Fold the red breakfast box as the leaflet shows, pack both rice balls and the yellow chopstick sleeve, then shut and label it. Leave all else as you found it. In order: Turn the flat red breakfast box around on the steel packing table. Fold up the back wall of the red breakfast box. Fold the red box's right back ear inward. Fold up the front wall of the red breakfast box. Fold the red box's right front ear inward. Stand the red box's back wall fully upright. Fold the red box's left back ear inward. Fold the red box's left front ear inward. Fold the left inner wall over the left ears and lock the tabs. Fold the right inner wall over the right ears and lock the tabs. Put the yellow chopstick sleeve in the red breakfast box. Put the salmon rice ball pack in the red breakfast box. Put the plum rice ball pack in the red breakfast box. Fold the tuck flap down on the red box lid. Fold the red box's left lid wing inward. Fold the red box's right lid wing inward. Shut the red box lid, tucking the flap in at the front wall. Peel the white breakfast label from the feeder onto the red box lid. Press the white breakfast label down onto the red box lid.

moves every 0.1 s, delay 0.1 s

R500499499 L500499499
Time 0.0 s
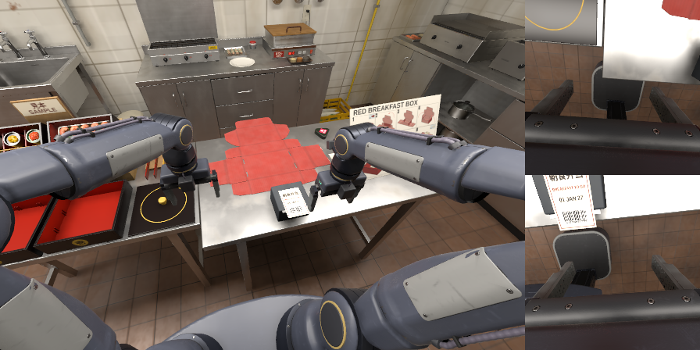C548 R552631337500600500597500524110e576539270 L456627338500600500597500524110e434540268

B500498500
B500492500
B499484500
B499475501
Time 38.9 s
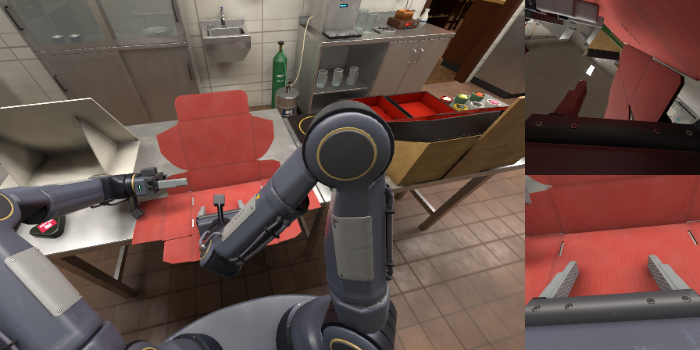C548 R473637339481551584597500522100e529544301 L448623352598506520480551583073e400566283

L506506475536504514500
L507510472535503515500
L507514471530502514500
L506516473522501513500
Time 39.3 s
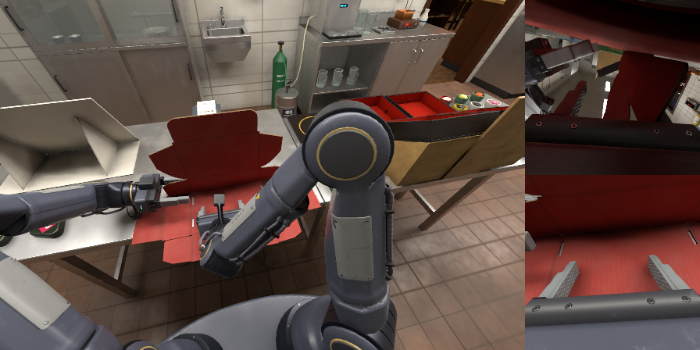C548 R473637339481551584597500522100e529545301 L450626342596517523477503597072e400560275

L505515477514501510500
L503511485507501507500
hold
hold
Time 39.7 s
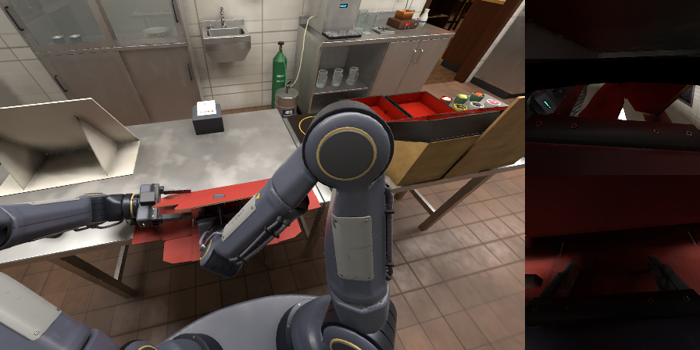C548 R472637339481551584597500522100e529545301 L452630337594522525477487596072e400558271

hold
hold
hold
hold
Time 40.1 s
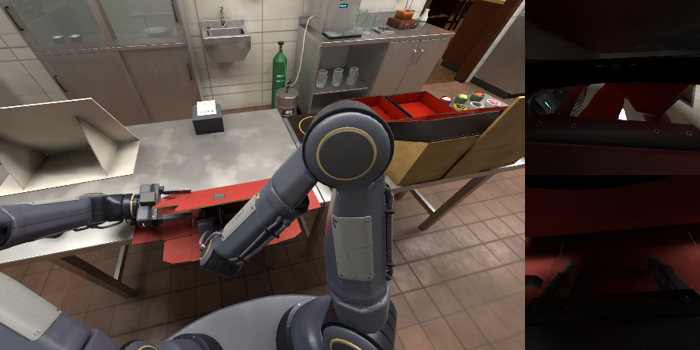C548 R472637339481551584597500522100e529545301 L452630337594522525477487597072e400558271

L500502498498501499500
L499496505493501496500
L497490514487501492500
L496488521485500491500
L496491523486500492500
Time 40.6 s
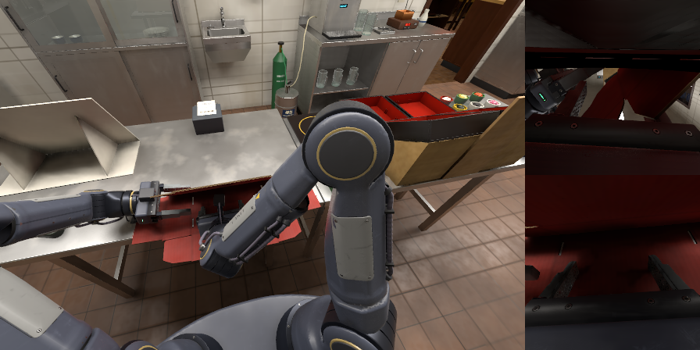C548 R473637339481551584597500522100e529545301 L451627341596518522478499597072e399560275

L497496523493500497500
L498501522500500501500
L498503522505500503500
L498503520506500503500
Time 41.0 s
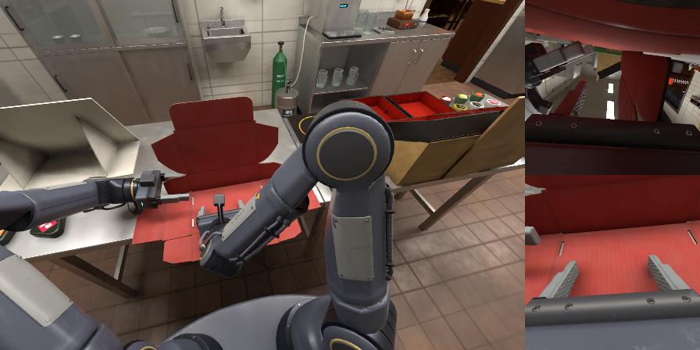C548 R473637339481551584597500522100e529544301 L449625350597516521478507597072e399565281

L499502514
hold
hold
hold
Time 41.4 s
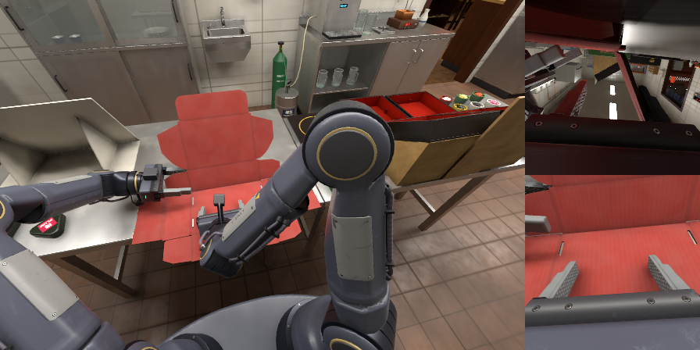C548 R473637339481551584597500522100e529545301 L448626355596517521478502598072e399566283

R503512499496500499460 L500500499500500501460
R503510498496500499460 L500500499500499501460
R503509498495500499460 L500499499500499500460
R502507498496500499460 L501499498
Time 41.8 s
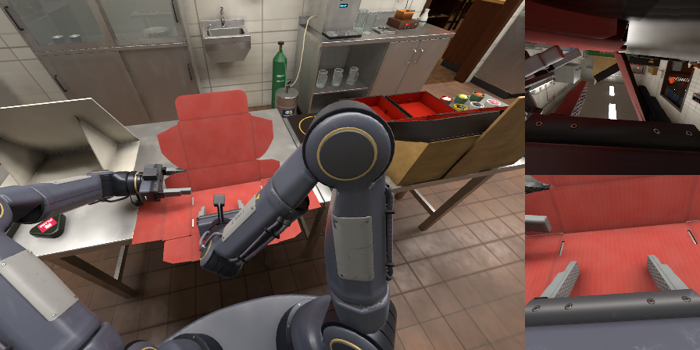C548 R473637339480552583597500523083e530544301 L448626355596518522477502597056e400566282

R502506498496500499460 L501499498500500500460
R502504498496500499460 L501499499500500500460
R506497498490500497460 L501500499500500500472
R509490498484500496460 L501500499
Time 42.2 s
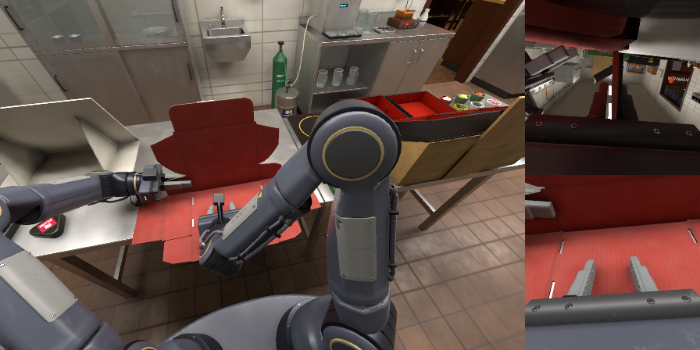C548 R473637338482556580597499523034e533543300 L448626354596517522477502597003e400565282

R510482497481500496466
R511481498481499498500
R523488506481496505500
R537496514481494512500
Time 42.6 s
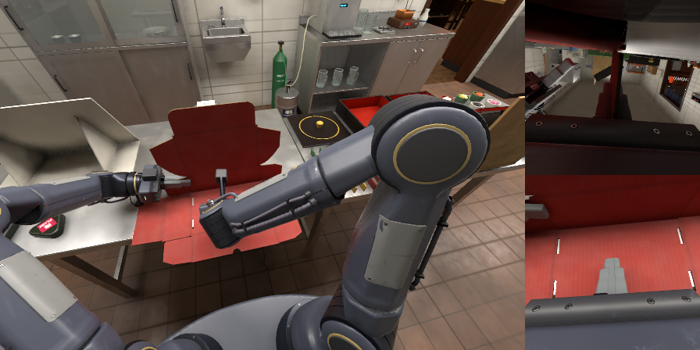C548 R478631339481576563597504525000e552539294 L448626354596517522477502597002e400565282

R540499516484493514500
R531498512488494512500
R527499510490495510500
R526499510490496509500
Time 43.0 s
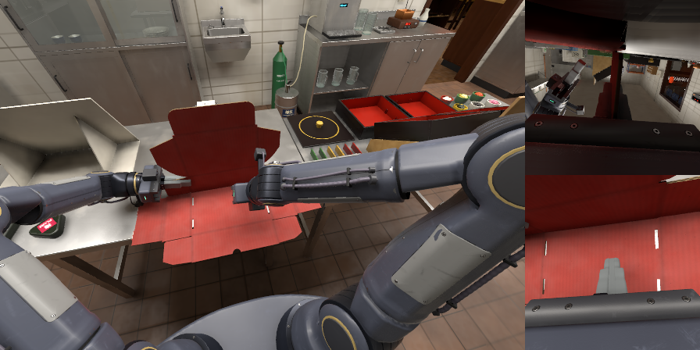C548 R492630344463581544592526529000e570539285 L448626354596517522477502597002e399565282

R525499511490496509500
R525499511490495509500
R525498510491495509500
R529498511489495510500 L500500502
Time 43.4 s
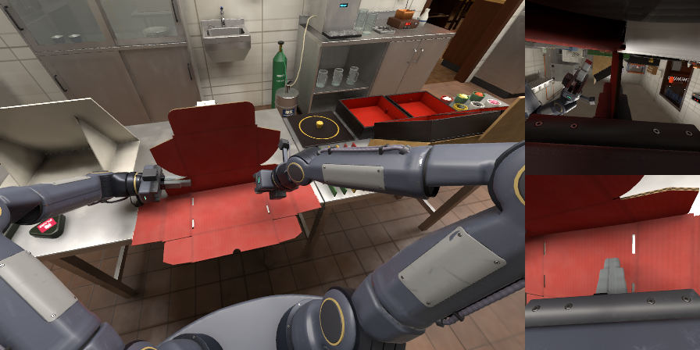C548 R502630349450581531586542530000e577541282 L448626354596517522477502597002e399565281

R536497515486493514500 L499500507
R543496519483492517500 L498500511
R545495522482492518500 L498500512
R538496527481492517500 L498500510
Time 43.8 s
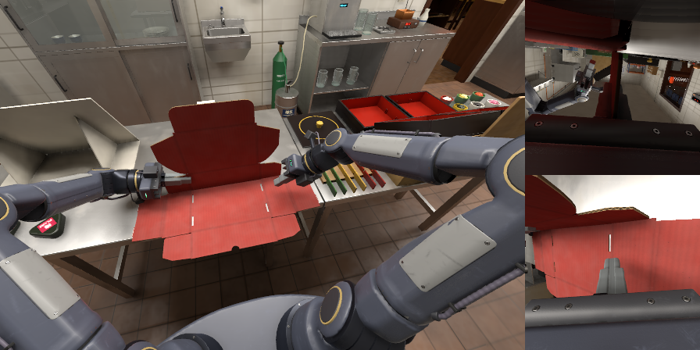C548 R518628357431572507572565525000e585547290 L447626358596517522477503597002e399567284

R522500537480491513500 L499500505
R507503546480491509500
R495504549482493506500
R484507541485494504500
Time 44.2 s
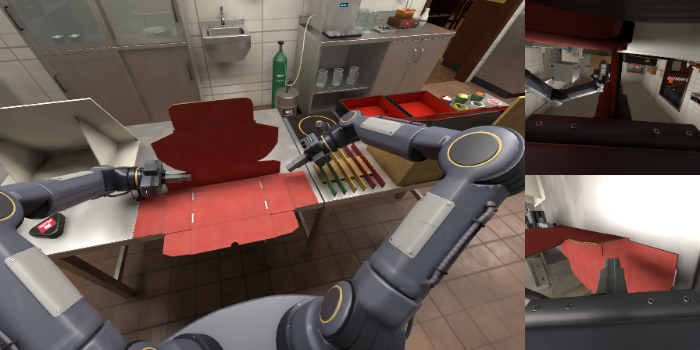C548 R523629375422560481558580513000e589566315 L447626359596517522477503597002e399568285

R471512523490496503500
R469513502496498502500
R483507483503502502500e506496493
R496502473507504501500 L500500499
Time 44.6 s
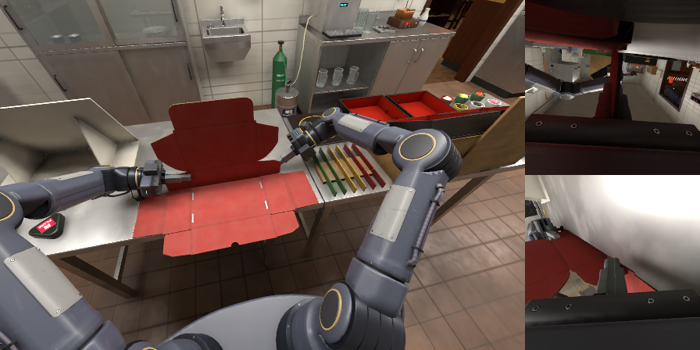C548 R514633378421555473555583508000e586573324 L447626359596517522477502597002e400568284

R500499470511505501500
R496499470513506499500
R493499471515507498500
R488499473516507495500
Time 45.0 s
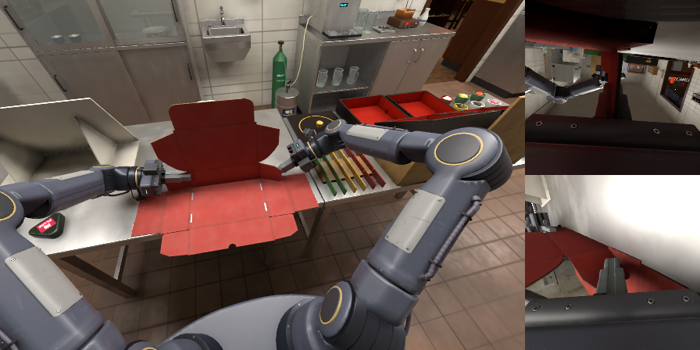C548 R512633366420559490557581517000e590562310 L447626359596517521478502598002e399568285

R484499477516507491500
R480500482515507487500 L499500500
R477500486514507483500
R475500491514506480500
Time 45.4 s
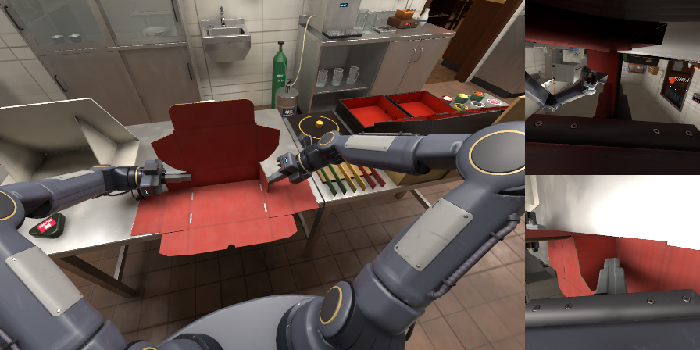C548 R505634359431571512571565527000e584550298 L447626359596517521478502598003e399568285

R473499496513506479500
R472498501512506480500e465485499
R472498506511506481500e465490507
R475499513510506482500e460494512
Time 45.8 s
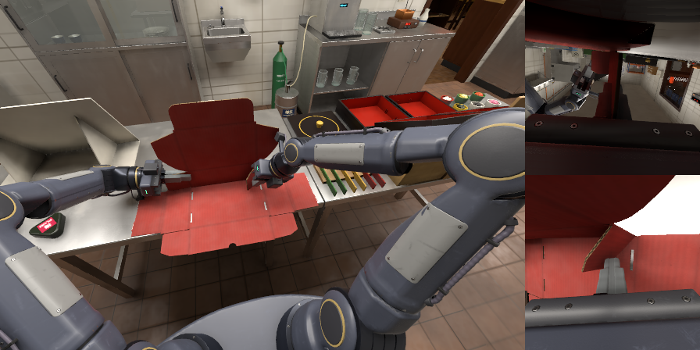C548 R494634359455584530588537529000e570543296 L447626359596517522477502597002e399568285

R477499519508505483500e457497514
R484498519505504486500e464500513
R493499512
hold
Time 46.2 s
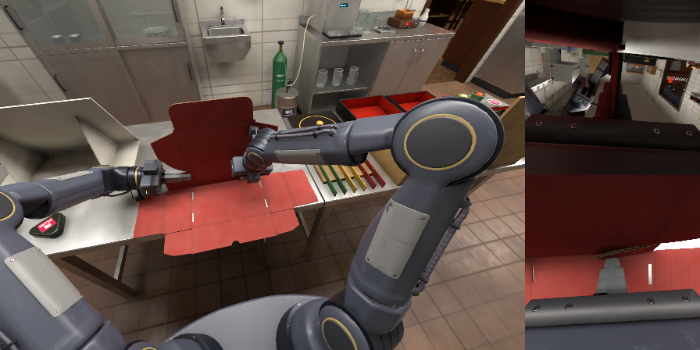C548 R487633365473588539595518527000e557543300 L447626360596517523476502597002e400568285

R504500500
R503499500
R503500500
R502500500
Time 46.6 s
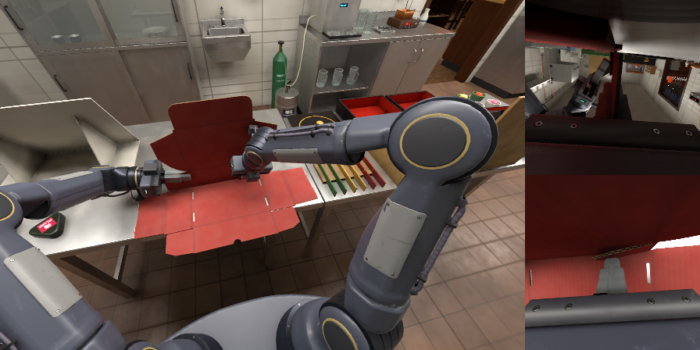C548 R488633366473588539595518527000e557543300 L447626360596517523476502597002e399568284

R503500500
R503499500
R503499500
R502499501
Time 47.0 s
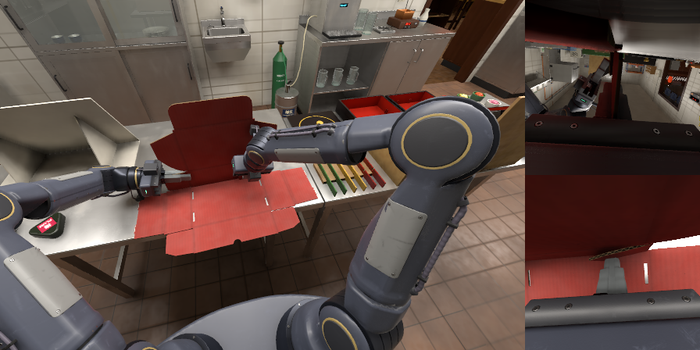C548 R489633366473588539595518527000e558543300 L447626360596517523476502597002e399568284

R502499501
R502499500
R502500500
R503500500
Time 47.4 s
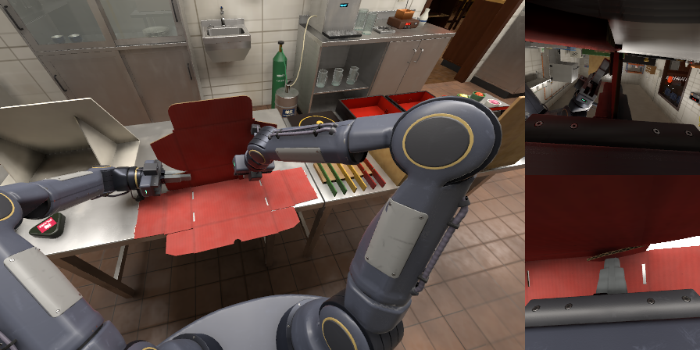C548 R489633366473588539595518527000e558543300 L447626360596517523476502597002e399568284

hold
R501497494
R497493481
R495490468501500500500 L501500500497501500500
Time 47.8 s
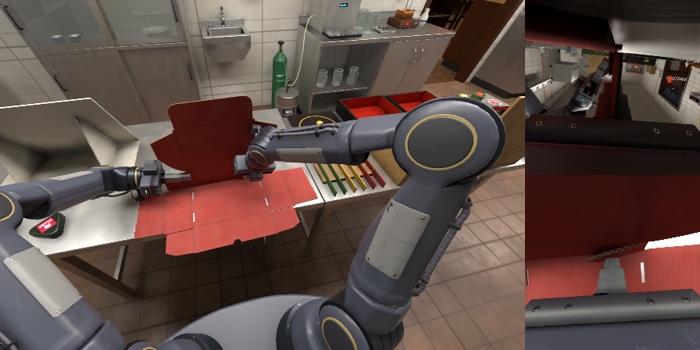C548 R490632364473588539595518527000e559542298 L447626359596517523477502597002e399568284

R494491459502500499500 L500500504489501498500
R495495453503501498500 L499501507482500496500
R497499448504502496500 L499502509479500496500
R498501446505502496500 L499503509480500496500
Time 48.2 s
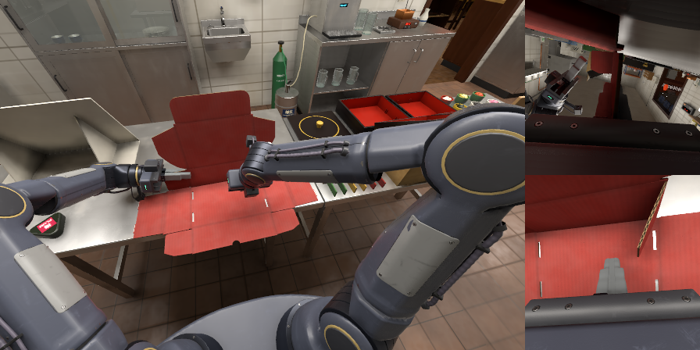C548 R488630346476587543596514526000e560538288 L446626362597517519478523595002e400571288

R498501444505501496500 L499503509479500496500
R498501444505501496500 L499503507483500497500
R498501444506502496500 L500502503491500498500
R498501445506502496500
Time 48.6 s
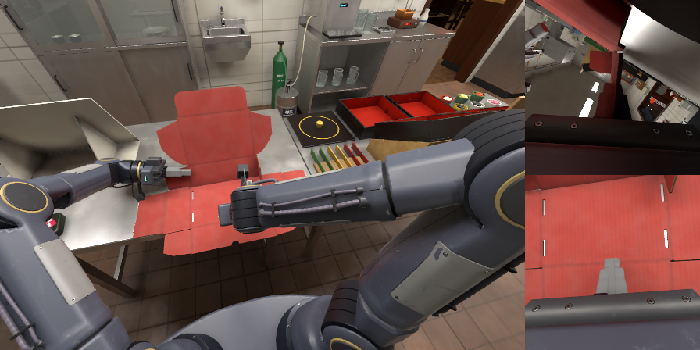C548 R487631323481584550597506525000e561536281 L445627365598515515480546587002e401575293

R498502444505502496500 L501500499
R499502455504502496500
R499501475
hold
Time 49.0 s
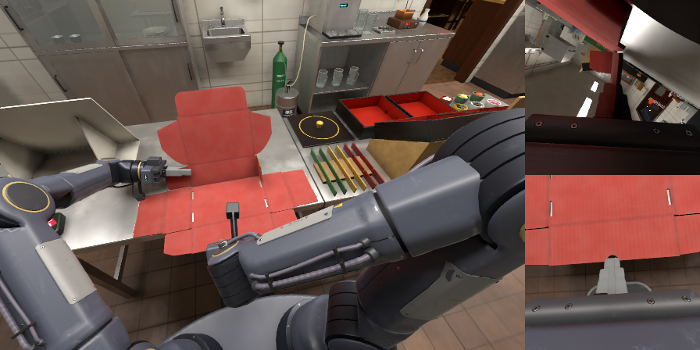C548 R486631306487581556597500523000e556535279 L445627365598515515480546587002e402575293

hold
hold
L501499499500500500500
hold
R501499499
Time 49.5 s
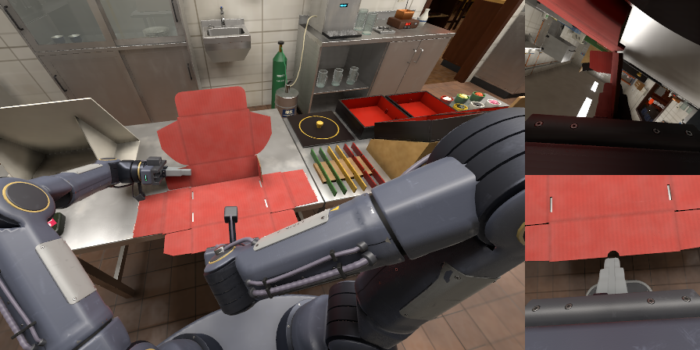C548 R486631306487582556597500523000e556535278 L445628365598515515480546586002e402575293

hold
R501499499500500500540 L501499499501500500540
R501500499500500500540 L501499499500500500540
R501500499500500500540 L501499499500500500540
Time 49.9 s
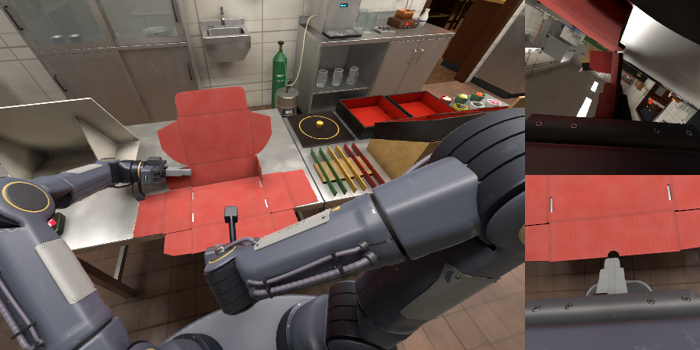C548 R486631306487582556597500523000e556535278 L445627365598515515480546587002e402575293

R501500499500500500540 L501499500500500500536
R500499500500500500540
R500499500500500500540
R501500499500500500540
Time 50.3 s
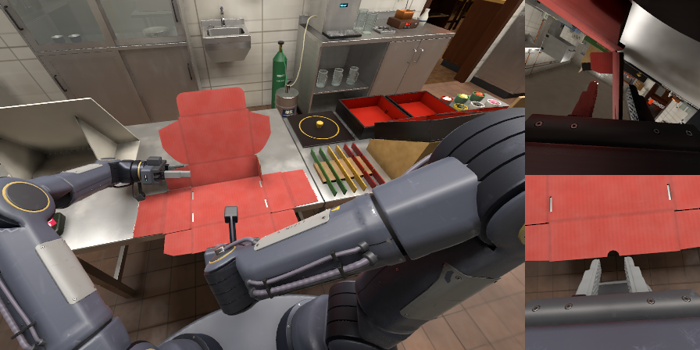C548 R486631306487582556597500523048e556535278 L445627366598515515480546586044e402575293

R501500499500500500535
hold
hold
hold
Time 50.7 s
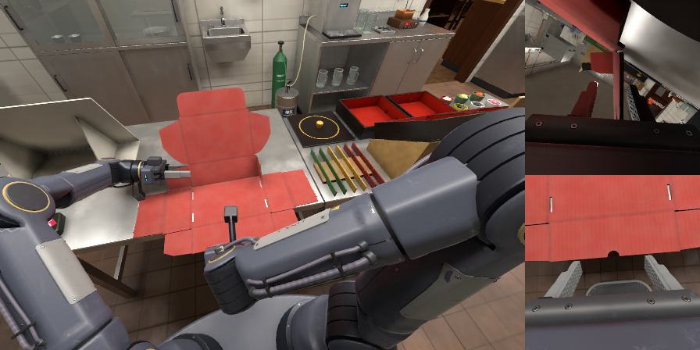C548 R486631306487582556597500523090e556535278 L445627365598515515480546586044e402575293

hold
L494499497
L476499493501500501500
L457499489
L448499486
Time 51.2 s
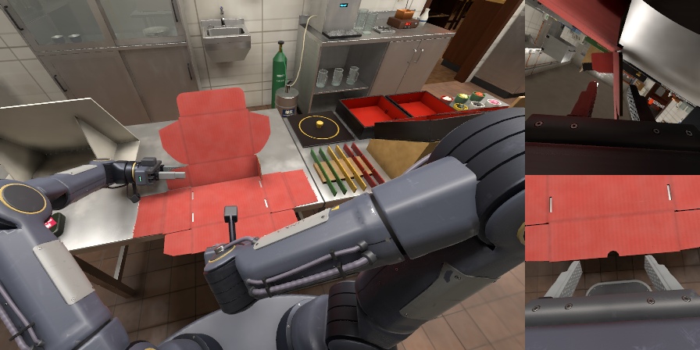C548 R486631306487582556597500523090e556535278 L436627363598516515479545587044e399576291

L454498482503501503500
L475497474512502512500
L497495467520504521500
L513494464523505526500
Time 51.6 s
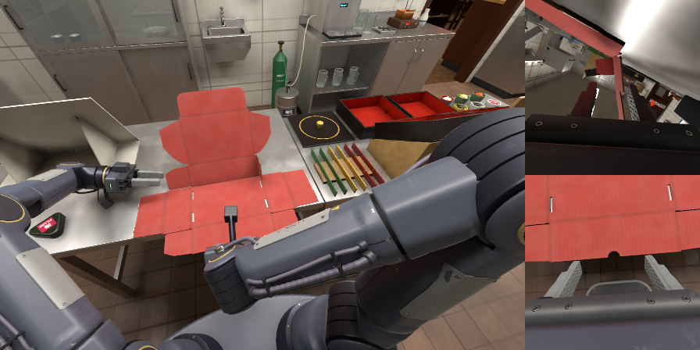C548 R486631306487582556597500523090e556535278 L425627353595528516476529593044e397569283

L523497471520505527500
L535501483513504526500
L546504495505503524500
L550507505500501521500
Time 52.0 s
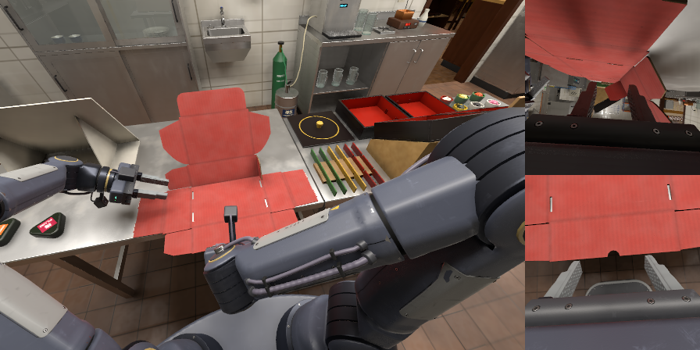C548 R486631306487582556597500523090e556535279 L438627346580557519476501597044e408552271

L550508509497500519500
L551508510496500518500
R501504497 L548508510496500517500
R503519492 L538512508497500515500
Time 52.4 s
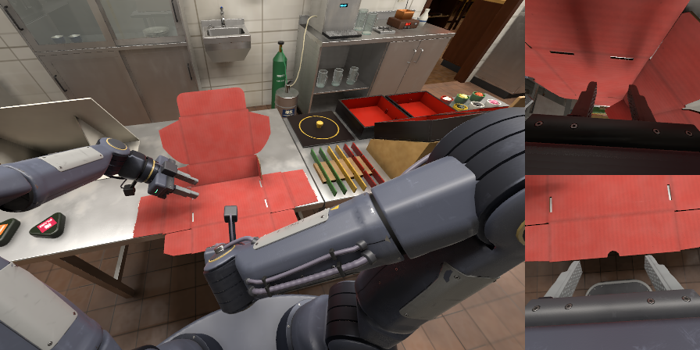C548 R486632306487582556597500523090e555535279 L458631350563576515477500597044e419547273

R503533491 L527516506497500512500
R501539499 L515518503498500507500
R498534510500499500500 L507517501499500504500
R496519519 L501515499
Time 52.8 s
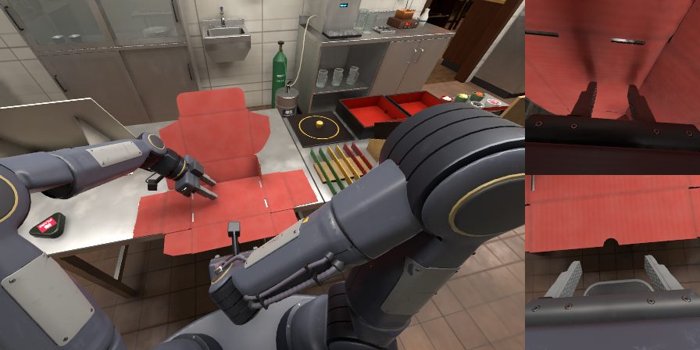C548 R487646305487582556597500523090e541536282 L465638352553584512477500597044e425548279

R495502522 L500512499
R497482514
R498469508
R499464507
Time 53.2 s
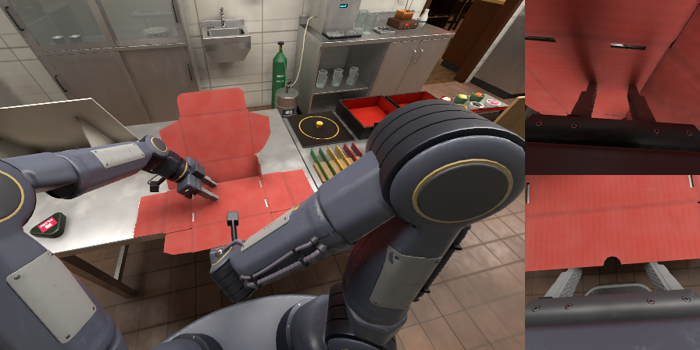C548 R485642312487582555597500523090e546536284 L465638353553583513477500597044e425548280

R497464512
R496468519500500500500
R494474525499500500500
R493481530496500499500
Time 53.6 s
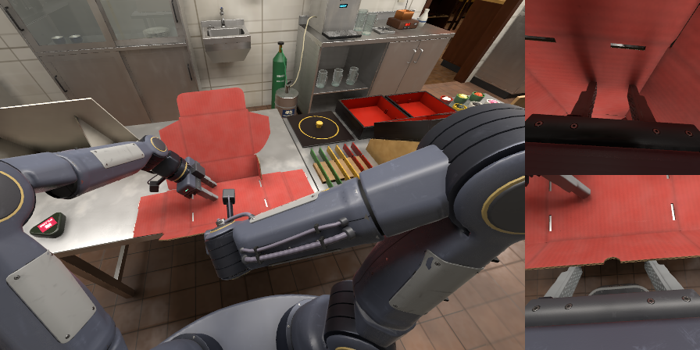C548 R483629319487583555597500523090e555536282 L465638353554583513477500597044e425548280

R492488533494500498500
R492498535494500498500
R493506533495500499500
R494512529495500499500
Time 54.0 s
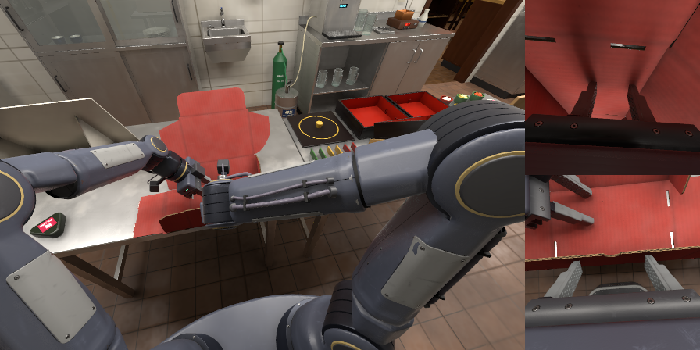C548 R480628332489587547597500524090e552537288 L465638353554583513477500597044e425548280

R495513522496500499500
R497509513
hold
hold
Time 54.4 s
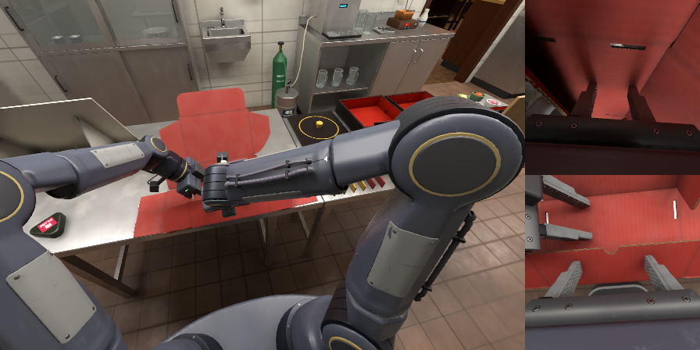C548 R479631337490589544597500524090e549538292 L465638353554583513477500597044e425548280

hold
hold
hold
hold
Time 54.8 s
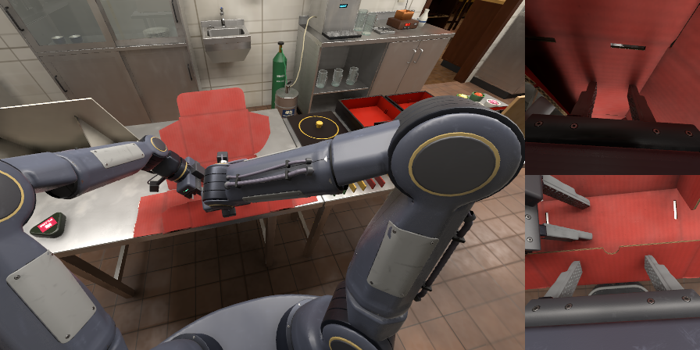C548 R479631337490589544597500524090e549538292 L465638353554583513477500597044e425548280

R501499499501500501500
R503492488503500501500
R506488475
R508491464498500499500
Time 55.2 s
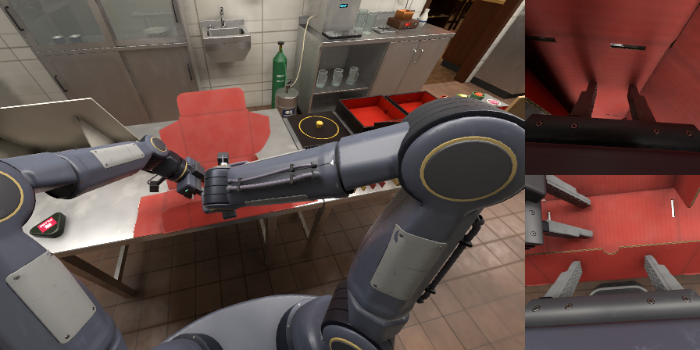C548 R480628332489588546597500524090e552537288 L465638353554583513477500597044e425548279

R513500463493495497500
R524507469493479494500
R534511478496465492500
R539511485500458492500
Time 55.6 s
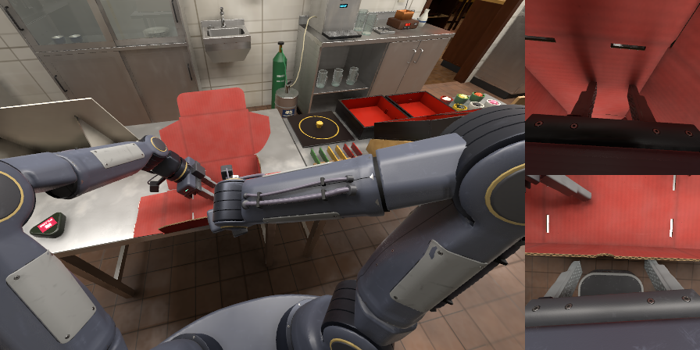C548 R489630320485592537588495548090e564537281 L465638353554583513477500597044e425548279

R537510489503458493500
R537509493505459493500
R536509495505461494500
R535509499506464495500
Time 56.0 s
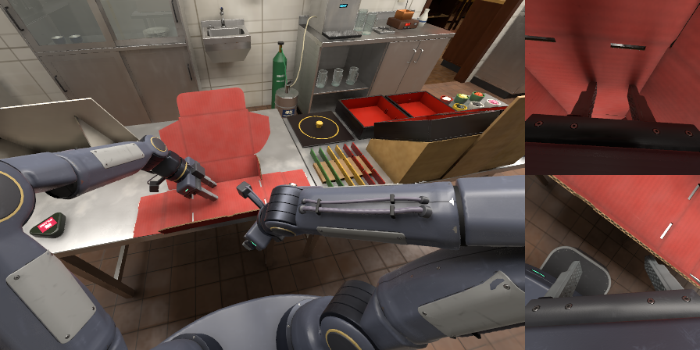C548 R504633317474592530548485587090e579540268 L465638353553583513477500597044e425548279

R534509502507466496500
R533508504507468497500
R531507507507469498500e517510483
R530506511507469499500e514508491
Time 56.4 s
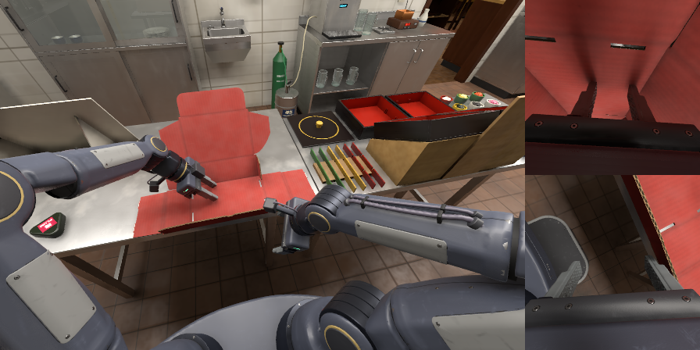C548 R518637319464590524504475597090e586543257 L465638353553583513477500597044e425548279

R526505514507471500500e508504501
R514501522504480502500
R498497529500490503500
R485493531494497501500
